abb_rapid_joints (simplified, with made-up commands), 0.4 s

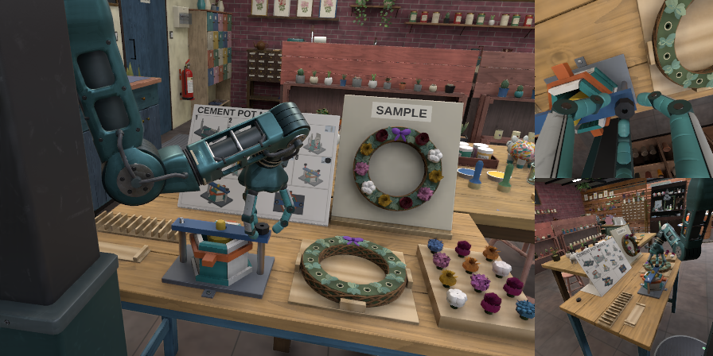R joints 60 4 105 43 -111 96, 294 -230 130, 0 0 -100, -77 -64 0, 45, tips 0 -31 152, 27 15 152, -27 15 152. Torso joints 788. Base. Camera -411 -327 520, 92 12 -37, 14 -99 4
MoveAbsJ [59.9,4.5,105.4,42.7,-111.5,95.9], v10, fine, tool0;
g_MoveTo 45.1;
Set_thumb [0.0,-31.0,152.0];
Set_index [26.8,15.5,152.3];
Set_middle [-26.5,15.3,152.2];
Set_torso [787.7];
Set_base [0.0,0.0,0.0];

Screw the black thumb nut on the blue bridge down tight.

MoveAbsJ [59.8,4.4,105.4,42.6,-111.4,96.0], v10, fine, tool0;
g_MoveTo 32.4;
Set_thumb [0.0,-24.0,152.0];
Set_index [20.4,12.1,152.3];
Set_middle [-20.1,11.9,152.3];
Set_base [-0.1,0.0,0.0];
